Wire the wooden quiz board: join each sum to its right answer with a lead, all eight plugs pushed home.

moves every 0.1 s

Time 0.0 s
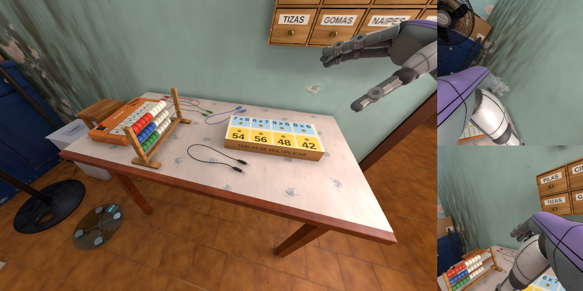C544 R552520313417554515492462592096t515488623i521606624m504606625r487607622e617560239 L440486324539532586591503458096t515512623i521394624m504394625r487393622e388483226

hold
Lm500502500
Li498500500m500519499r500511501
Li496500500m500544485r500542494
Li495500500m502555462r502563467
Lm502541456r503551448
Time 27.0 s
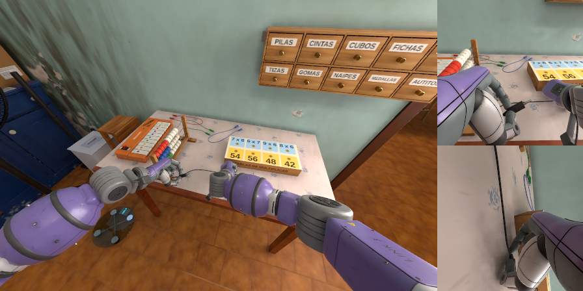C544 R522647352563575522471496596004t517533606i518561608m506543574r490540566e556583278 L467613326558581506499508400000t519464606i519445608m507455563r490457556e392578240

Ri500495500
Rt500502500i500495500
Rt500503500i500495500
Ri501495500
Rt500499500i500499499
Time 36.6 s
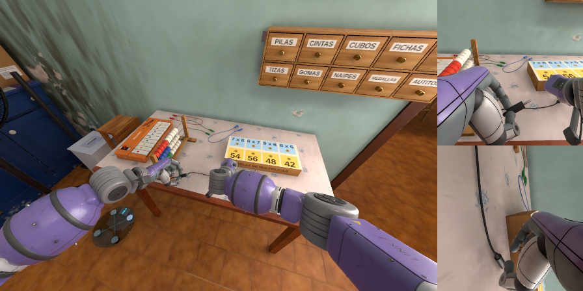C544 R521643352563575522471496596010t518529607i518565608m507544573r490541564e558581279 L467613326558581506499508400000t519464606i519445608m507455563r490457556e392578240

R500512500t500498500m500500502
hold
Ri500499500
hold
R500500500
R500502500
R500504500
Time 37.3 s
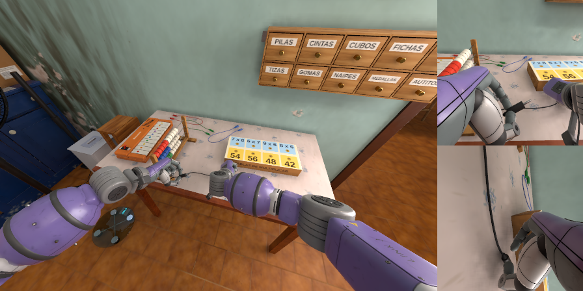C544 R522645352563575522471496596011t518528607i518565608m507543574r490540566e557583278 L467613326558581506499508400000t519464606i519445608m507455563r490457556e392578240

R500506500
R500505500
R500503499
R500500500
R500499500
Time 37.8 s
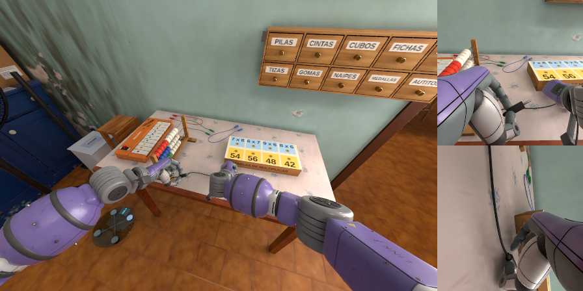C544 R522647352563575522471496596010t517529606i518565608m507543574r490540566e556583278 L467613326558581506499508400000t519464606i519445608m507455563r490457556e392578240

hold
hold
hold
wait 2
R500499500
R500494500
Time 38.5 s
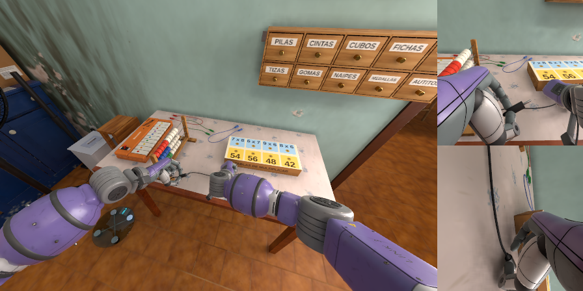C544 R522646352563575522471496596011t518529606i518565608m507543574r490540566e557583278 L467613326558581506499508400000t519464606i519445608m507455563r490457556e392578240

R500487500
R500476500
R500469500
R500478500
R501491500
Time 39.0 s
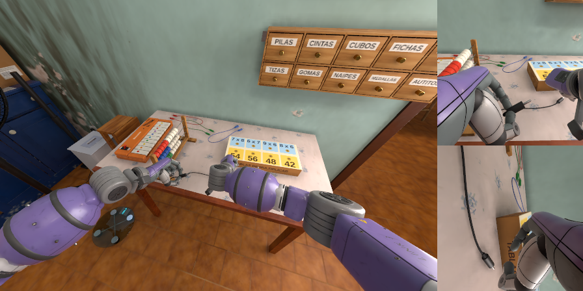C544 R521636352563575522471496596011t518529606i518565608m507543574r490540566e561580279 L467613326558581506499508400000t519464606i519445608m507455563r490457556e392578240

hold
hold
R498489498501491500500
R497481496502483501500
R498497496502479501500e530493496
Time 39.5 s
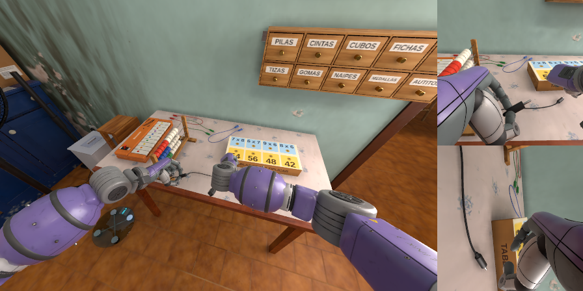C544 R521631351559574530460495591011t518529606i518565608m507543574r490540566e567579279 L467613326558581506499508400000t519464606i519445608m507455563r490457556e392578240

R497521496502480501500e520500493
R498522497501487500500 Lt501479488i506523478
R499509499500495500500
R500501500
hold
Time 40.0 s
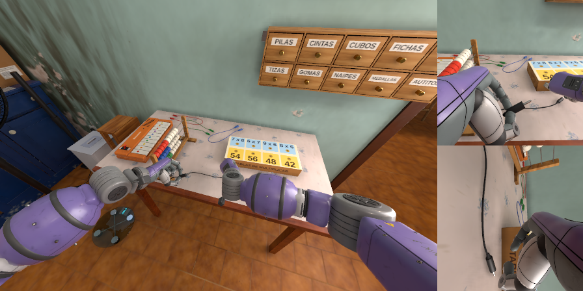C544 R520637351552574542443493582011t518528606i518565608m507543574r490540566e572579277 L467613326558581506499508400000t518464606i519445608m507455563r490457556e392578240

hold
hold
R503507501
R506514502500499500500
R505517501
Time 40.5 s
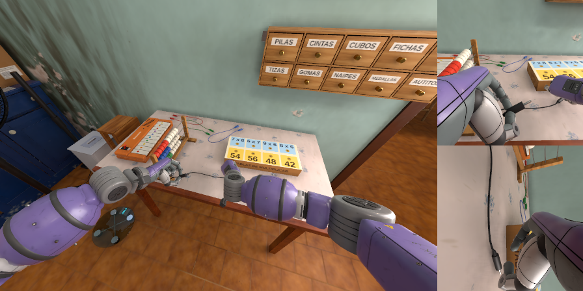C544 R521640351552574542443493582011t518528606i518565608m507543574r490540566e572580276 L467613326558581506499508400000t518464606i519445608m507455563r490457556e392578240

R503514501
R501513500
R501511500
R500508500
R500506501
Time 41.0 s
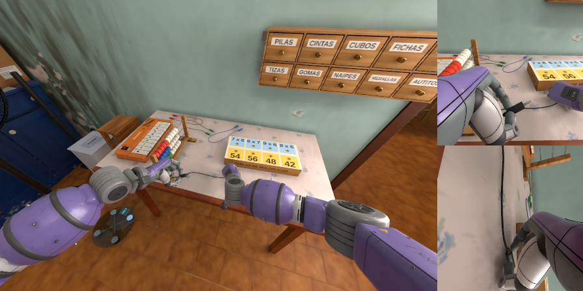C544 R522646351552574543443493582011t517528606i518565608m507543574r490540566e571582275 L467613326558581506499508400000t518464606i519445608m507455563r490457556e392578240

hold
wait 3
Rt501502500i500497500
Rt501504500i500495500
hold
Rt501504500i500495500
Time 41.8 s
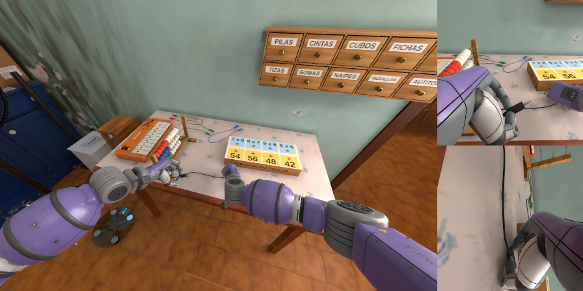C544 R522647351552574543442493581006t516531606i518561608m507543574r490540566e570582275 L467613326558581506499508400000t518464606i519445608m507455563r490457556e392578240

Ri500495500
Ri500495500
Rt501503500i501495500
Rt501503499i501496498
Rt502512493i502488492m500500497r500501498
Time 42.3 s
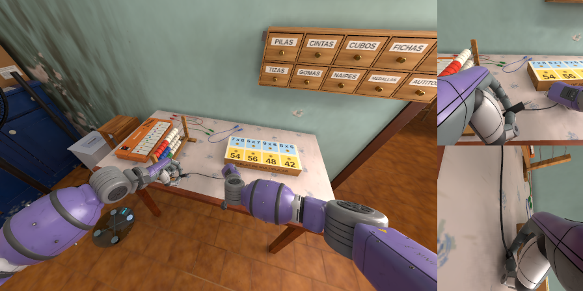C544 R522647352552574543442493581002t517533606i519557608m507543574r490540566e570582275 L467613326558581506499508400000t518464606i519445608m507455563r490457556e392578240

Rt503520487i504481485r500500497
R500501499t504522485i505480484m500500497r500500497
R500499499t504524485i505478484m500500497r500500497
R500496499t504524484m500500497r500500497
R500490500t504522485i505479485m500500497
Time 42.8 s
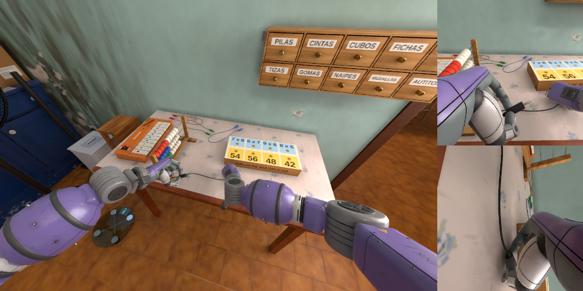C544 R522646351552574543443493582001t517534607i519556608m507544569r490540561e571582275 L467613326558581506499508400000t518464606i519445608m507455563r490457556e392578240

R500484500t503519488i504482488m500500497r500501497
R500480500t503514491i503486491m500500497e508490505
R501477500t502512493i502489494m500500497r500501497
R500477500m500500497r500501497
R500478501m500500497
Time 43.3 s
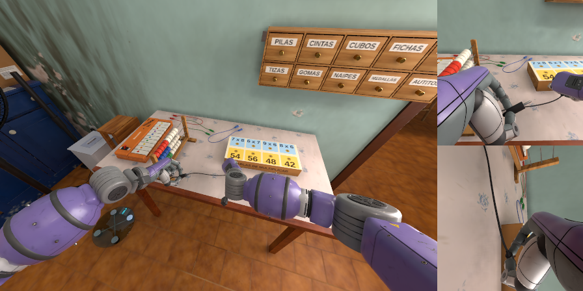C544 R522636351552574543442493581001t517534607i518556608m507544565r490542557e575578277 L467613326558581506499508400000t518464606i519445608m507455563r490457556e392578240

R500486500
Rm500501499r500501499
hold
hold
hold
R504489503497505505500 L502492508500504508500
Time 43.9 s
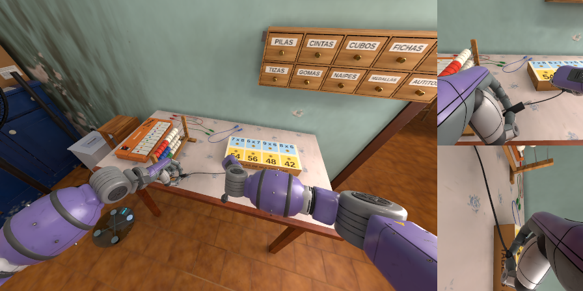C544 R522632351552574543443493582001t517534607i519556608m507545563r490543555e576577277 L467613326558581506499508400000t518464606i519445608m507455563r490457556e392578240

R509478506493510510500 L503484516500509517500
R513470509491513514500t502513492i503488493 L502479525500512523500
R515471509490515516500t501512493i502489494e511484506 L500481528501513525500
R517469511491516518500e512484505 L502481532503515527500
R520469512492517520500e513486503 L507484534505516529500
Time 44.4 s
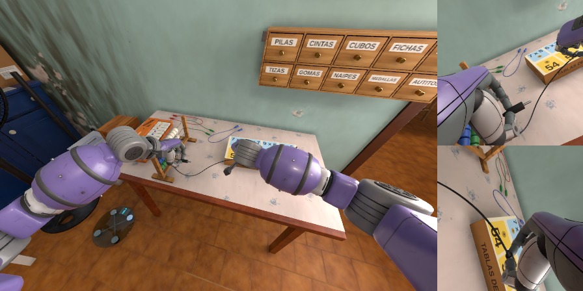C544 R529618355536592518467494594001t517534607i518556608m507545563r490543555e581571280 L466604340518598499473504404000t518464606i519445608m507455563r490457556e397574262

R523468514493519522500 L515488538507517531500
R524469514494520523500 L522492539510518532500
R524470514496520523500 L531498538513519531500
R525472513497521524500 L539504536515520530500
R525475512499521524500 L549511534517520529500
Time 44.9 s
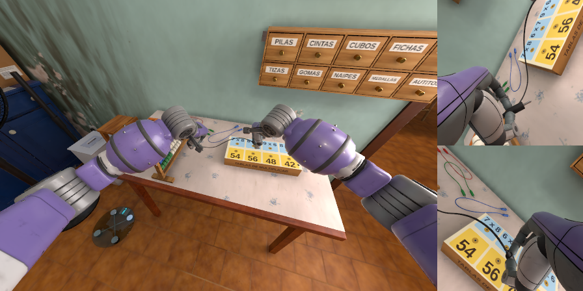C544 R540602361497600503506497600001t517534607i519556608m507545563r490543555e587566278 L479603361466591522441498419000t518464606i519445608m507455563r490457556e419571287

R524478511502520523500 L554515532518519527500
R522482510504519522500 L560521530520519525500
R522485509505519522500 L563526528521520523500
R519490508506517520500e512506486 L561529524521520519500e555505505
R517493507506516518500 L557530520520519517500t503479488e553505499
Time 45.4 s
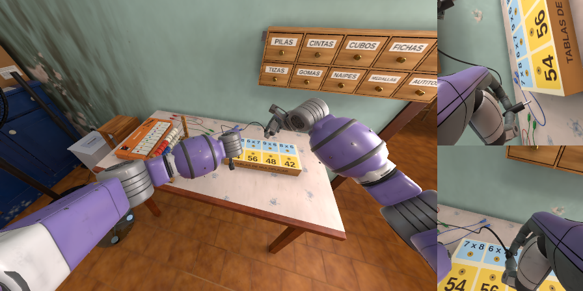C544 R549594367462591517539499592001t516534607i519556609m507545563r490543555e594568272 L509613378447556564420492441000t518464606i519445608m507455563r490457556e448573295

R514499505506515516500 L547530516519517514500e548507494
R511503503506513513500 L536529512516515511500
R505504501504508508500 L519519506510510506500
R501501501 L506508501
L500504499
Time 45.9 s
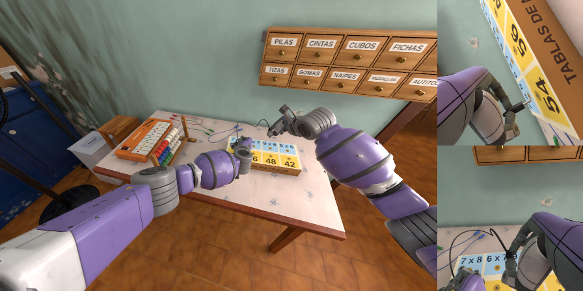C544 R553594369451582530553501585001t516534607i519556609m507545563r490543555e595572267 L521621383453534581412490454000t518465606i519445608m507455563r490457556e465575293

R500500500
hold
hold
hold
L500502499
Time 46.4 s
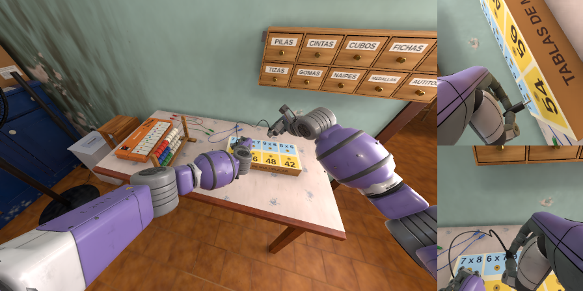C544 R553594369452582530553500585001t516534607i519556609m507545563r490543555e596572267 L521621383454535581412490454000t518465606i519445608m507455563r490457556e465575293

hold
hold
hold
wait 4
R505504490501494502500
R511508479503487504500
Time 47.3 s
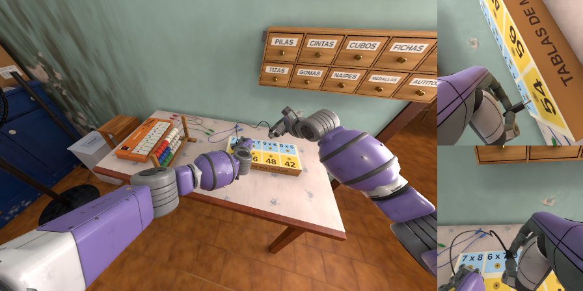C544 R553594367450582529551501586001t516534607i519556609m507545563r490543555e597572265 L522622382454535581412490454000t518465606i519445608m507455563r490457556e465575292

R517516467503482506500t503513492i503488493
R519522461503480507500
R521529456502478508500t503516490i503486491
R523534454502477509500t503518488i504484489
R524536456501478509500t503520486i504482487
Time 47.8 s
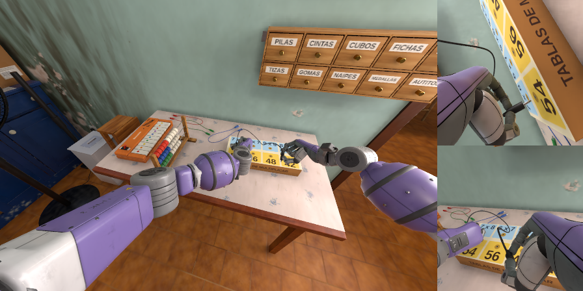C544 R564609344432573508513501599001t517534607i518556608m507545563r490543555e612569245 L521622382454535581412490454000t518465606i519445608m507455563r490457556e465575292

R522536460501480508500t504522484i505480485
R517534466501481508500t504524482i505478483
R512530474500484507500
R506518485500490504500
hold
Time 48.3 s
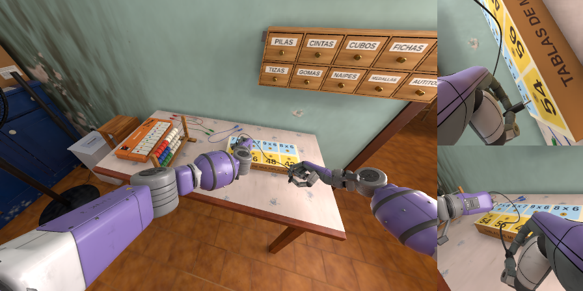C544 R570622330424565491487500599001t518535607i519557608m507545563r490543555e610575239 L521622382454535581412490454000t518465606i519445608m507455563r490457556e465575292

R500501499t503523484i505479485
Rt502519487i503482488m500501499r500501500
Rt502514490i503486491m500501498r500501499
Rt501512492i502489494
Rm499500500
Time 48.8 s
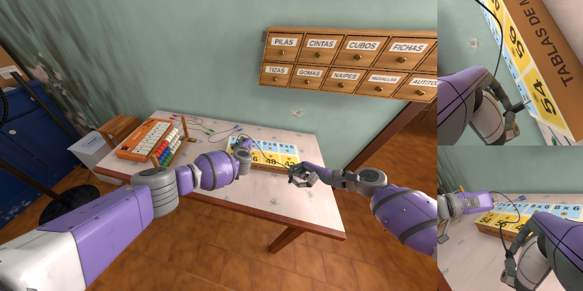C544 R570622330425565490487500599001t518534607i518557608m507546561r490544555e609575239 L521622382454535581412490454000t518465606i519445608m507455563r490457556e465575292

Rm500500501r500500501
hold
hold
hold
hold
L500500500501500499500
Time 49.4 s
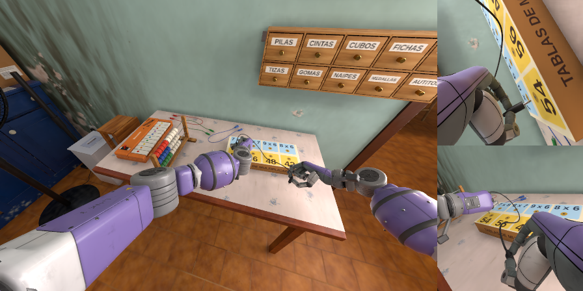C544 R570622330425565490487500599002t517534607i518557608m507546562r490544555e610575239 L521622382454535581412490454000t518465606i519445608m507455563r490457556e465575292

L500502501504500497500
L500504501508500494500
L500504501
L500502500
L500500500501500500500
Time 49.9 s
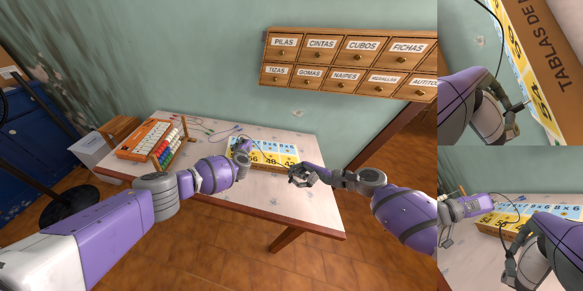C544 R570622330425565490487500599002t517534607i518557609m507546562r490544555e610575239 L522623383456531584411499454000t518465606i519445608m507455563r490457556e466577291

hold
hold
hold
hold
L500499501
hold
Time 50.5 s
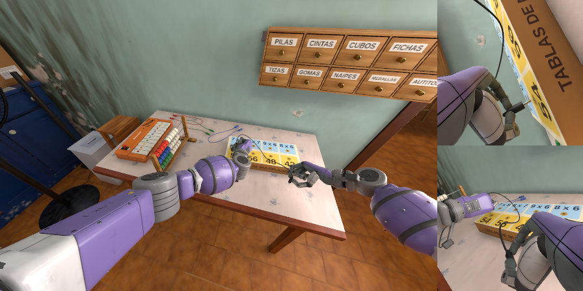C544 R570622330425565490487500599002t517534607i519557609m507546562r490544555e610575239 L522623383456531584411499454000t518465606i519445608m507455563r490457556e466577291

hold
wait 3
L499500499
hold
L499502499
L500504500
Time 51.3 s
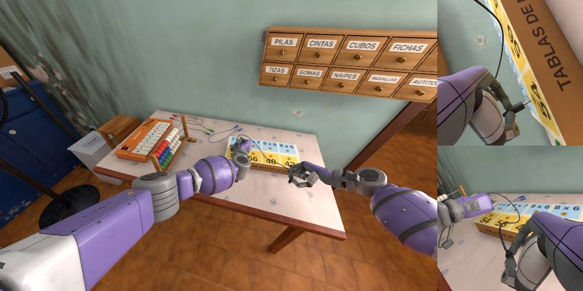C544 R570622330425565490487500599002t517534607i519557609m507546562r490544555e610575239 L521623383456531584411499454000t518465606i519445608m507455563r490457556e465577291

L501505500
L501504500
L500503500
Lt504479489
hold
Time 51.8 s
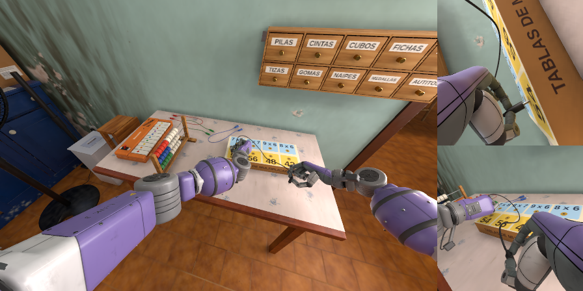C544 R570622330425565490487500599002t517534607i519557609m507546562r490544555e610575239 L521625383456531584411499454000t519465606i519445608m507455563r490457556e467578290

hold
hold
hold
L500500500
L500500500499500500500
L501502499497500499500
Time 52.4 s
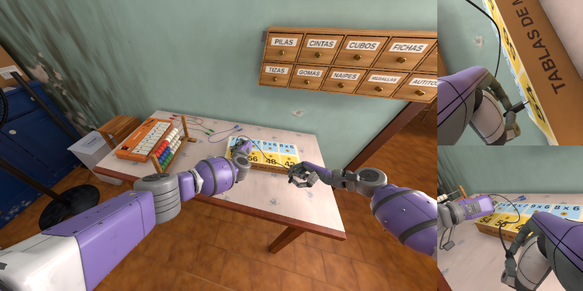C544 R570622330425565490487500599002t517534607i519557609m507546562r490544555e610575239 L521625383456532584411499454000t519465606i519445608m507455563r490457556e466578290

L501504498494500498500
L501505498492499497500
L502506497492499497500
L503508496492500497500
L502508495492500497500
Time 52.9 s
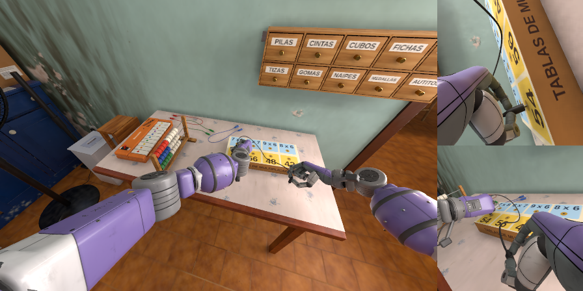C544 R570622330425565490487500599002t517534607i519557609m507546562r490544555e609575239 L522626382457544579412497453000t518465607i519445608m507455563r490457556e466577291

L501506496
L500506497497500499500t504478487
hold
hold
hold
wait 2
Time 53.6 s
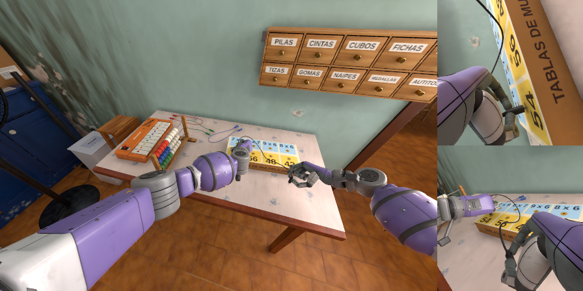C544 R570622330425565490487500599002t517534607i519557609m507546562r490544555e609575239 L523627382458547577412497453000t517465607i519445608m507455563r490457556e465576291

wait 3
L500502499t502488494i503513490
L500501500t499500500i500501500
L500500500500500500500t500501500i500499500
L500500500498499498500t501502500i500499500
L499498500489497490500t501502500i500498500
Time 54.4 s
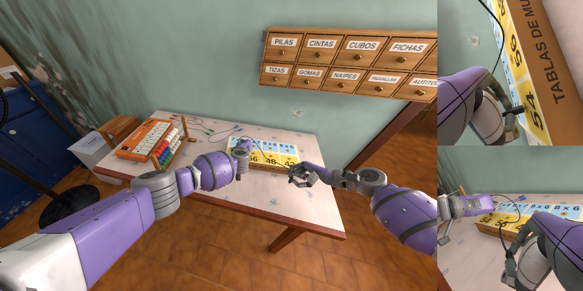C544 R570622330425565490487500599002t517534607i519557609m507546562r490544555e610575239 L523627381458551575412498452003t517467607i518443608m507455563r490457556e465576291

L498496501479495482500t500503500i499498499
L498494502474494478500t500505500i499492499m500501504r500502504
L498494502474494476500t500502499m500501506r500501505e490483513
R500500500 L499496500475494477500i499495500m500500506r500501505e492485511
L497496501476494478500t500498500i500499500m500500506r500501506
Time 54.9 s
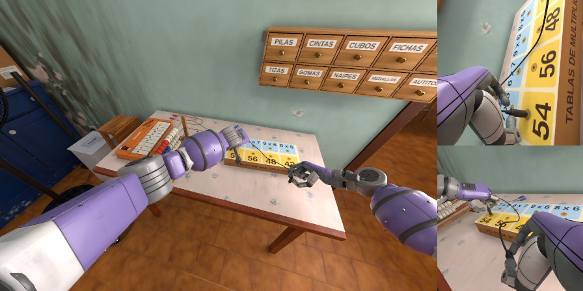C544 R570622330425565490487500599002t517534607i519557609m507546562r490544555e610575239 L523626381481590540419508442010t517471606i518435608m507456569r490458561e460570297

L498497501478495481500t500499500i500501500m500500507
L498497501480495482500m500500507r500501504
L499497500481496483500m499500505
L499499500484496486500m499500504
L500499501490498491500
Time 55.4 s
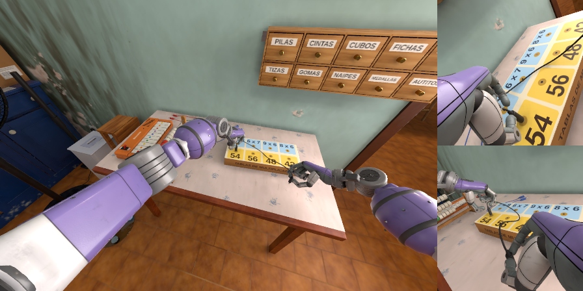C544 R570622330425565490487500599002t517534607i519557609m507546562r490544555e610575239 L523625380506599508427510432008t517470606i518436608m506457577r490460566e463565299

hold
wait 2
Lm500499499
L499501500m500499498
L499502501500500501500
L499502502m501500499
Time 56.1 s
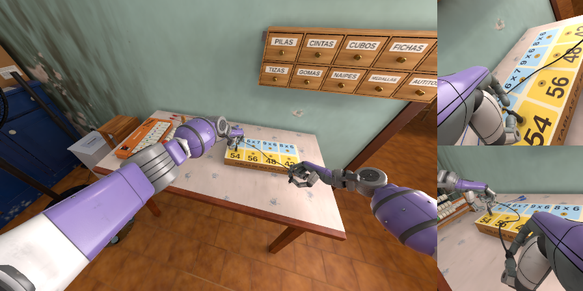C544 R570622330425565490487500599002t517534607i519557609m507546562r490544555e610575239 L522625380507599507427510432008t517470606i518436608m506456575r490460566e464564299

hold
Lm500500499
L500500500
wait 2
Lt500495500i500505500
L500500501501500500500
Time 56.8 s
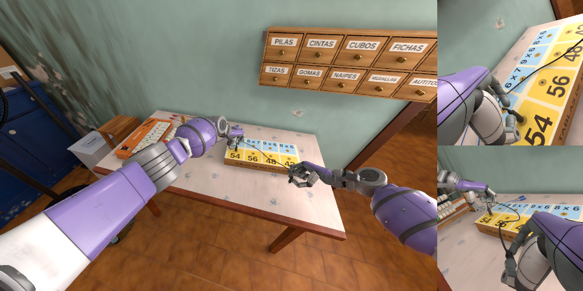C544 R570622330425565490487500599002t517534607i519557609m507546562r490544555e610575239 L522625380507600507427510432005t517468606i518439608m506456574r490460566e465563299

hold
L500500500i500505500
L500502499t500499500i500505500
L500504498t500499500i500505500
L500506498t500498500i500505500
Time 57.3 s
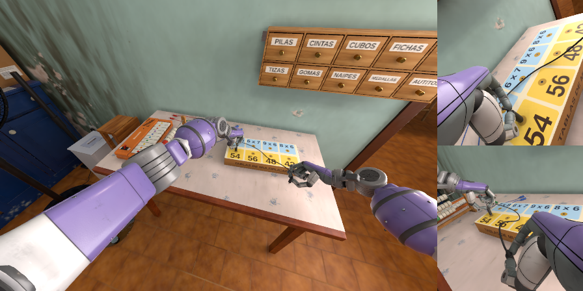C544 R570622330425565490487500599002t517534607i519557609m507546562r490544555e610575239 L522626380507599508427511432000t517464606i519445608m506456574r490460566e465564299

L500507499t500497500i500500499
L500508499t500501500i500501500
L500511498t501497499i501505498r500500499
L500513498499500500500t501494497i501509496m500500497r500500497
L498515498t502491496i502511495
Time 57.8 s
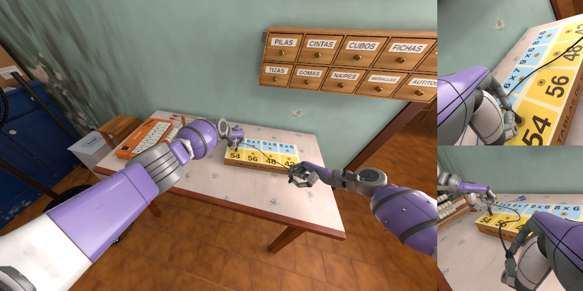C544 R570622330425565490487500599002t517534607i519557609m507546562r490544555e610575239 L523627381508599508427512433000t517464604i519445607m506456572r490460564e467564299

Lm500500497r500500497
L497514498m500500497r500500497
Lm500500497
Lm500500497r500500497
hold
Lm500500497r500499497
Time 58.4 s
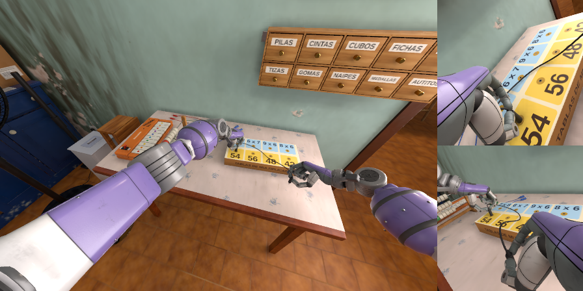C544 R570622330425565490487500599002t517534607i519557609m507546562r490544555e610575239 L523628381508599508427512433000t518464605i520446607m506456567r490460559e468563299

Lm500500497
L499508498t501492497i501508496m500500499r500500499
L499505499500500500500t500499500i499500499m500501504r500501504
L500503500t500505502i498491501m500501507r500501508
L500501500t500508503i498489501m500501507
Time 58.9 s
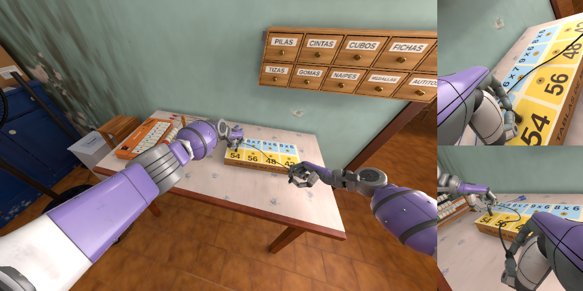C544 R570622330425565490487500599002t517534607i519557609m507546562r490544555e610575239 L523628380508599508427512433000t518464604i519444606m506457569r490460561e467564299

L500496500t500510504i498489501m500500503r500500505
L500491500t500508503i499495500m500500504
L500483500t500502500m500499504
L500476499t500499499m500499502e482495505
L500480499i500501500
